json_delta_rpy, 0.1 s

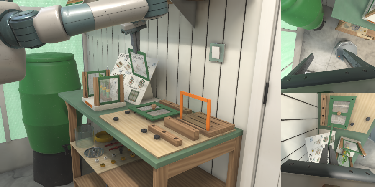R 659 -297 325, 36 11 -93, -85 44 -28, 5. L 397 419 339, 0 0 -100, 0 -100 0, 128. Base. Camera -484 -1012 456, 83 50 -26, 52 -86 0

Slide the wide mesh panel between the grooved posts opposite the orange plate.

{"right": {"position": {"x": 3.7, "y": 22.9, "z": 8.5}, "rotation": {"roll": 0.6, "pitch": 1.4, "yaw": -0.1}, "grip": 0.00}, "left": {"position": {"x": 0.0, "y": 0.5, "z": -0.2}}}
